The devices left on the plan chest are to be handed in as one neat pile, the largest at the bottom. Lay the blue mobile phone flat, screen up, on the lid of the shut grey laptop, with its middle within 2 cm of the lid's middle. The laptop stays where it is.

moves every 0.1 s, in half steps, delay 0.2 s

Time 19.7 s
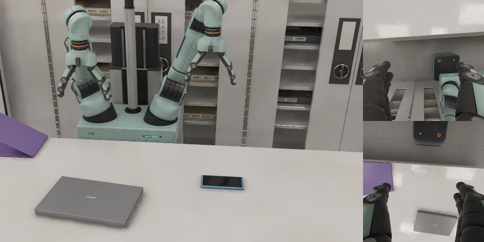C526 R412668643500600500600500493152t500408677i515590678m485590678e394642718 L534661671500600500400500507152t500592677i515409678m485409678e526623753

hold
R491500502 L500506492498500500500
R476498507 L501514476496500499500
R458498514 L504524458494500501500
R443496519 L505534444492500500500
R443496519 L506544428490500500500
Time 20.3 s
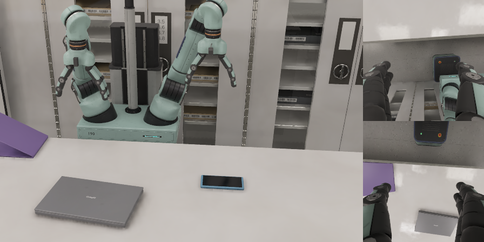C526 R409668644500600500600500493152t500408677i515590678m485590678e392640719 L534663667500600498400500507152t500592677i515409678m485409678e526624752

R452496517 L507548416488500500500
R469500510 L508552408488500500500
L509552406486500499500
L509552406486498499500
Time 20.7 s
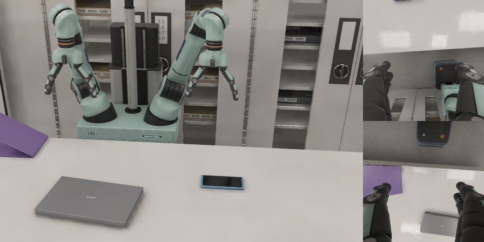C526 R398667647500600500600500493152t500408677i515590678m485590678e384634727 L535672652500600492400500507152t500592677i515409678m485409678e526626744

L507550405486498499500
L507550405485500501500
L509550404484500501500
R500498500 L511550404484500499500
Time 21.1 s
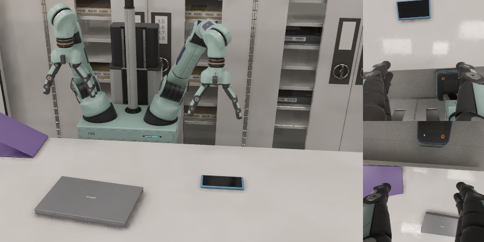C526 R398667647500600500600500493152t500408677i515590678m485590678e382633728 L537683632500599484400501506152t500592677i515409678m485409678e526633731

L509548404484500499500
L507548404484500499500
L509550406484500499500
L509552406484500499500
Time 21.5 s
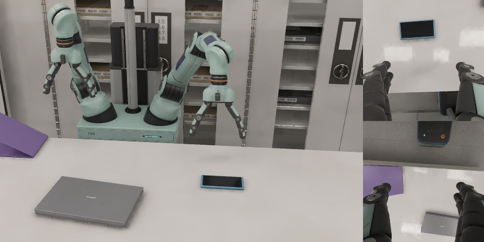C526 R398667647500600500600500493152t500408677i515590678m485590678e383633727 L539694612500597474400502506152t500592677i515409678m485409678e526642718

L511552406484498501500
L510550410484498501500
L510544420484500499500
L507536436484500499500
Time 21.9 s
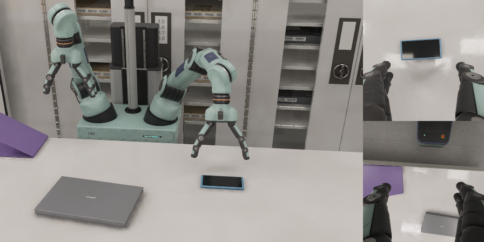C526 R398667647500600500600500493152t500408677i515590678m485590678e383633727 L540704592500594465400502505152t500592677i515409678m485409678e525655704

L506528452486500499500
L504520468490500500500
L502512478
L500504488496500499500
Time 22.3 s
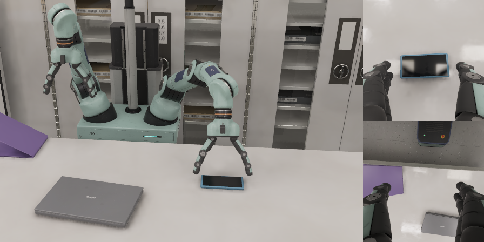C526 R398667647500600500600500493152t500408677i515590678m485590678e383633727 L542712580500590457400503505152t500592677i515409678m485409678e524666696

hold
L502498500
hold
hold
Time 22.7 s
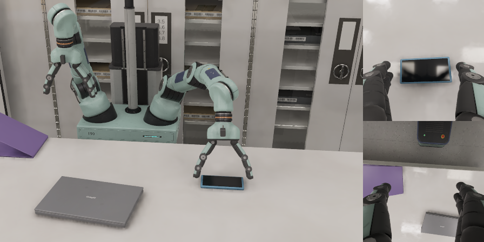C526 R398667647500600500600500493152t500408677i515590678m485590678e383633727 L542713578501589455400503505152t500592677i515409678m485409678e524668695

L498500500
L498504502
L497508504
L499510504
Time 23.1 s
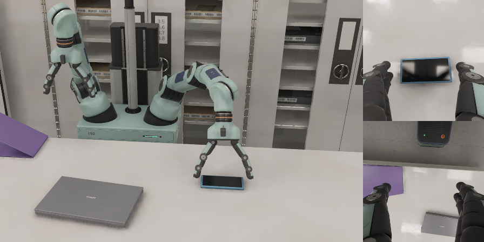C526 R398667647500600500600500493152t500408677i515590678m485590678e383633727 L542713578501589455400503505152t500592677i515409678m485409678e524668695

L497510504500498500500
L498512502
L498512500
L500512500
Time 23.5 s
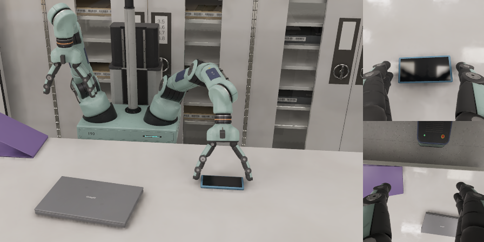C526 R398667647500600500600500493152t500408677i515590678m485590678e383633727 L542715578501589455400503504152t500592677i515409678m485409678e525665696

L500512500
L500510500
L500512500e511502504
L500512500
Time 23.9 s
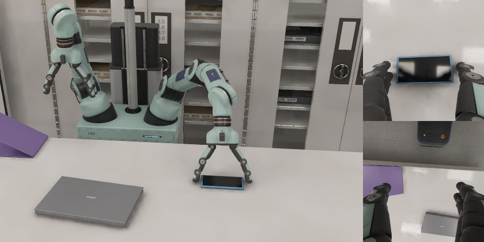C526 R398667647500600500600500493152t500408677i515590678m485590678e383633727 L542718578501589455400503504152t500592677i515409678m485409678e526665697

L502514500
L500500500
hold
hold
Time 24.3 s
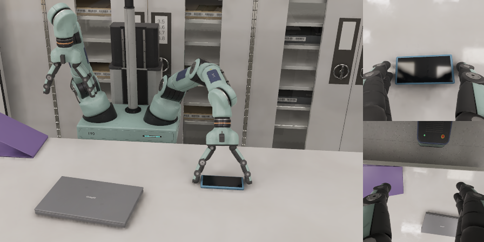C526 R398667648500600500600500493152t500408677i515590678m485590678e383633727 L541719578501589454400503504152t500592676i515409678m485409678e527665697

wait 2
Lm500501501
Lt500498500i500502500m500503500
L502500500t500495500i500505500m500506500
Lt500495500i500505500
Lt500494500i500504500m500505500
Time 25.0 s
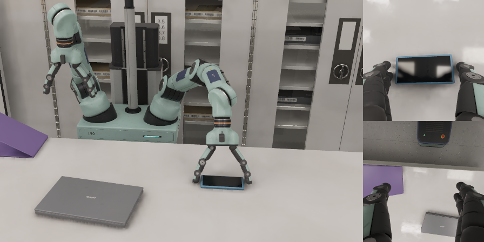C526 R398667647500600500600500493152t500408677i515590678m485590678e383633727 L542719578501589455400503504152t500592676i515411678m485410678e527665697

Lt500496501m500503501
L500500498t500493502i500504501m500506502
L500500500t500493502i500504501m500507502
L496502507504500501500t500494502i500504501
L492502519508500502500
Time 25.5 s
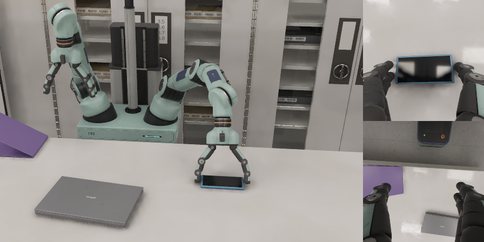C526 R398667647500600500600500493152t500408677i515590678m485590678e383633727 L542718578501589455400503504148t500586677i515417679m485414678e527665697

L486502528512500500500
L482502537516500499500t500497501
L478502547522500500500
L475504552524500501500
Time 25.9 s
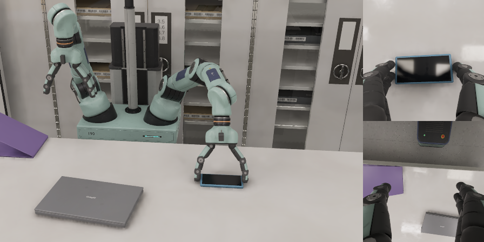C526 R398667647500600500600500493152t500408677i515590678m485590678e383633727 L540718582501591459400503504144t500584678i515420679m485415678e526664698

L473504554527500499500t500499500i500499499m500505501
L475504554527500499500m500504501
L473506554526500501500t500499500i500498500
L475506554526500501500t500499500i500499500m500503501
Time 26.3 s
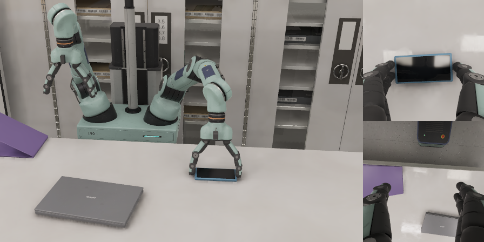C526 R398667647500600500600500493152t500408677i515590678m485590678e383633727 L536719592501596474400502504144t500584677i515420679m485415678e523662698

L478506551524500501500t500499500m500502501
L479506543522500500500t500499500i500501500m500501500
L483504533518500502500t500499500
L487504524514500501500
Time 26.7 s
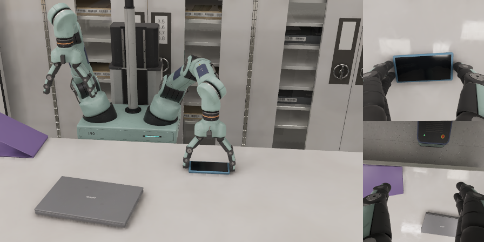C526 R398667647500600500600500493152t500408677i515590678m485590678e383633727 L531719603500599490400501505147t500585677i515416678m485415678e520661697

L495504515
Lt500500501
hold
Li500501501
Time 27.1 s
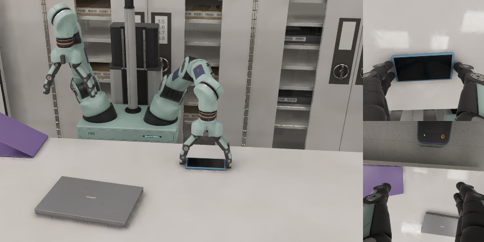C526 R398667647500600500600500493152t500408677i515590678m485590678e383633727 L528719608500600499400500505148t500586676i515415678m485415677e518661696

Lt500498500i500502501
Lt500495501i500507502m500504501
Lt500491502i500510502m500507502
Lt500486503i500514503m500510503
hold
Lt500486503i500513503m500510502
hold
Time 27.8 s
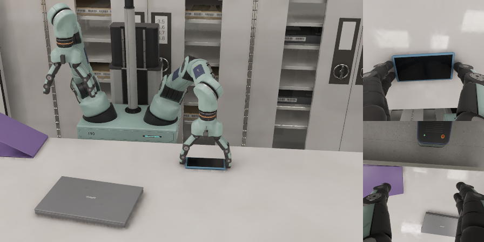C526 R398667647500600500600500493152t500408677i515590678m485590678e383633727 L528719609500600500400500505145t500585677i515417678m485417678e517661696

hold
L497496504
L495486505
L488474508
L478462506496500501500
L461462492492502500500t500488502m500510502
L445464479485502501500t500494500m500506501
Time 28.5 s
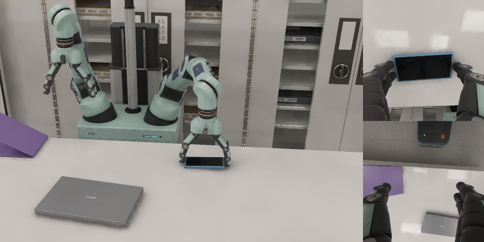C526 R398667647500600500600500493152t500408677i515590678m485590678e383633727 L527717610500600500400500504138t500581677i515421679m485420678e517660697

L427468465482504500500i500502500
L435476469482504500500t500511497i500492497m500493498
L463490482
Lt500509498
